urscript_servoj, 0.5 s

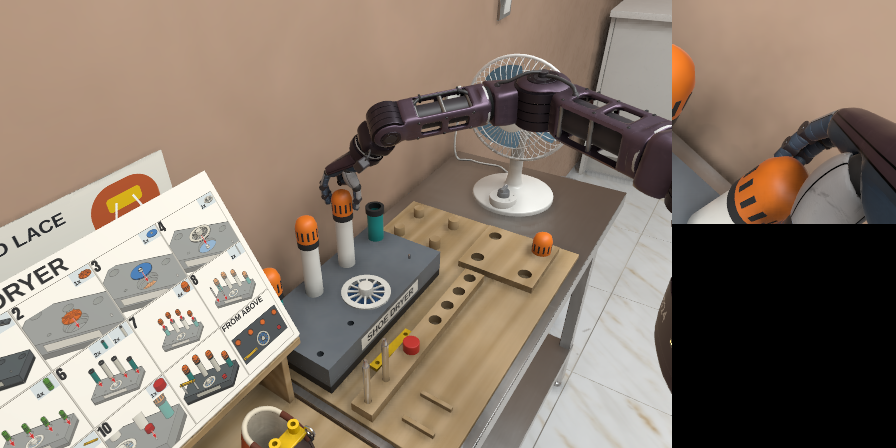R joints 94 52 -99 77 68 -58 49, 628 -315 235, 0 3 -100, 97 -26 -1, 49, tips 13 9 105, 20 70 105, 5 70 105, -8 34 50, -18 34 45. Torso joints 714. Base. Camera 322 514 794, 30 -77 -57, -95 -31 -8
servoj([1.6430, 0.9077, -1.7280, 1.3481, 1.1853, -1.0043, 0.8558])
rq_move(100)
set_thumb([0.013, 0.009, 0.105])
set_index([0.020, 0.070, 0.105])
set_middle([0.005, 0.070, 0.105])
set_ring([-0.008, 0.034, 0.050])
set_little([-0.018, 0.034, 0.045])
set_torso([0.714])
set_base([0.000, 0.000, 0.0000])

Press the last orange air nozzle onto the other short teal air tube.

servoj([1.6532, 0.9067, -1.7231, 1.3494, 1.1910, -1.0177, 0.8510])
rq_move(108)
set_thumb([0.013, 0.010, 0.105])
set_index([0.020, 0.069, 0.105])
set_middle([0.006, 0.069, 0.105])
set_ring([-0.008, 0.034, 0.054])
set_little([-0.018, 0.033, 0.049])
